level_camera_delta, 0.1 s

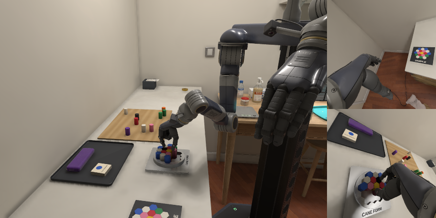R 16 449 790, 0 100 0, -79 0 62, 17, tips 16 24 124, 15 70 126, 6 43 73, -10 39 64, -22 39 59. L 214 169 372, 0 100 0, 79 0 62, 96, tips 15 12 123, 21 -106 124, 4 -106 125, -13 -107 122, -28 -104 102. Base. Camera 522, 0 34 94, 100 1 0

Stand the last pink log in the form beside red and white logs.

R492478525500504500499t500500500i499499500m500500500r500501501l500500500 L501500500500500500500 B500500500
